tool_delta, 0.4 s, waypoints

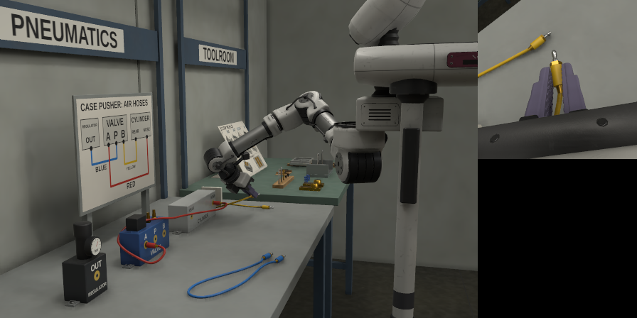R 44 387 1826, 57 64 52, 67 0 -74, 12. Base. Camera 468, 0 14 99, 100 1 0

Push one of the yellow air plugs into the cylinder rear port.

R481511453542504468488
